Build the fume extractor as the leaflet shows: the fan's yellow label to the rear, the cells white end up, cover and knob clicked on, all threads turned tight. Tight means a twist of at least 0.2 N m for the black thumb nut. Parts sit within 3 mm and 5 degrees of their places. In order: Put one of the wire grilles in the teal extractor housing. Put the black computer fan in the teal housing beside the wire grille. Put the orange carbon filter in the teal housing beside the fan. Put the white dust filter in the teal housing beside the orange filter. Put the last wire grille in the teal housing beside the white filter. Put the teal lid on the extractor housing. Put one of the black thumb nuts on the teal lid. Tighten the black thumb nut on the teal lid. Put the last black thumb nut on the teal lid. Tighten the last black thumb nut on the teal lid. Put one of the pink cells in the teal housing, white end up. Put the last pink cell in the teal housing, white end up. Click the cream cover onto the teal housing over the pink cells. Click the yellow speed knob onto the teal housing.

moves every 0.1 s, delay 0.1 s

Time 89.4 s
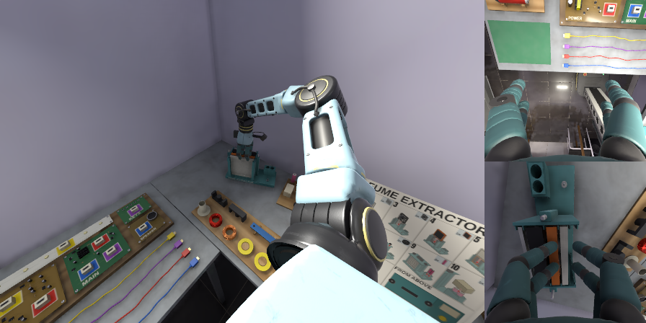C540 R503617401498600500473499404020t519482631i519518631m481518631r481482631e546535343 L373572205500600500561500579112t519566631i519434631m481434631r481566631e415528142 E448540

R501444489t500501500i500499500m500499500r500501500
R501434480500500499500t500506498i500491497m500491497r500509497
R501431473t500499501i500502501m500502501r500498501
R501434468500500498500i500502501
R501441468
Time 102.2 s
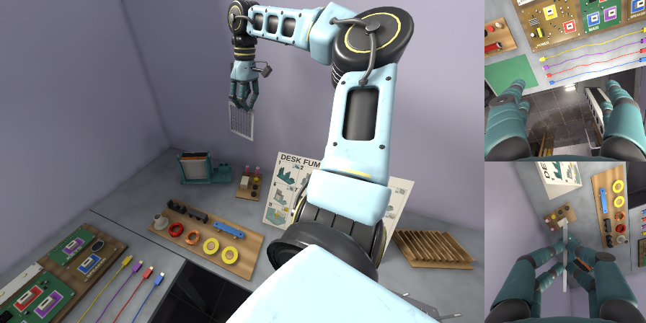C540 R502552386500600500434500425000t519492630i519508631m481507631r481491631e550510327 L373572206500600500561500579112t519566631i519434631m481434631r481566631e415528142 E448540

B505499557
B505499550
B504500543
B503500535
B502500527
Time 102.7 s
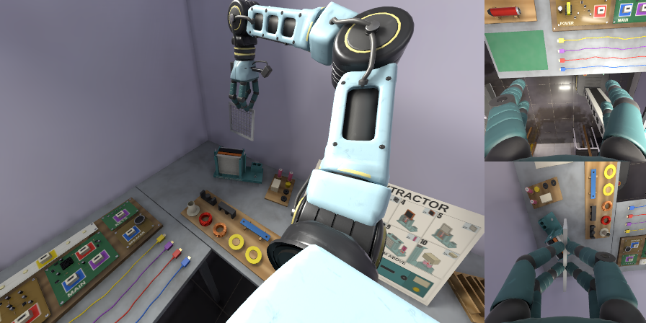C540 R502552386500600500434500425000t519492630i519508631m481507631r481491631e550510327 L373573206500600500561500579112t519566631i519434631m481434631r481566631e415528142 E448540

B502499518
Rm500477486r500524486 B501500510
hold
hold
hold
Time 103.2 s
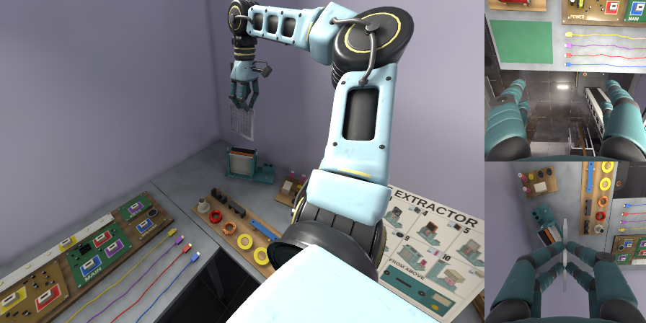C540 R502552386500600500434500425000t519492630i519508631m481507631r481491631e550510327 L373573206500600500561500579112t519566631i519434631m481434631r481566631e415528142 E448540

hold
hold
R500508505500496500500
R500517512500492500500
R499531521500483500500
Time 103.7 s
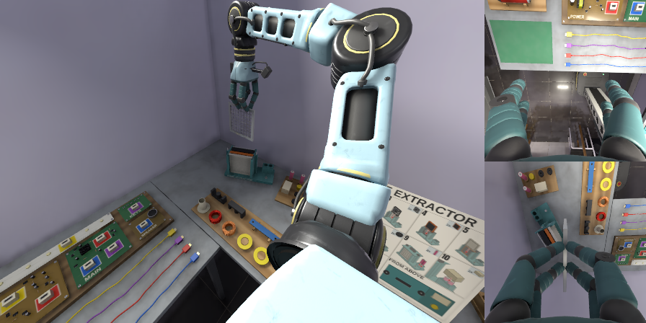C540 R501553387500600500436500423000t519492630i519508631m481507631r481491631e550510328 L373573206500600500561500579112t519566631i519434631m481434631r481566631e415528142 E448540

R499541527500476500500
R499552531500471500500
R499558530500470501500
R499560525501476501500
R500556518501484501500
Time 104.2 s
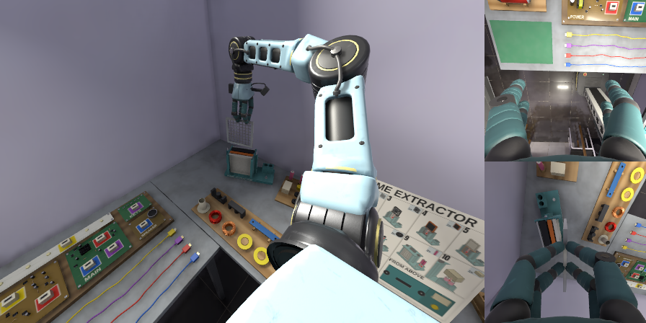C540 R501572398500600499465499406000t519492630i519508631m481507631r481491631e545518335 L373573206500600500561500579112t519566631i519434631m481434631r481566631e415528142 E448540

R500545511
R501533505501496500500
R500519501
R501509499
hold
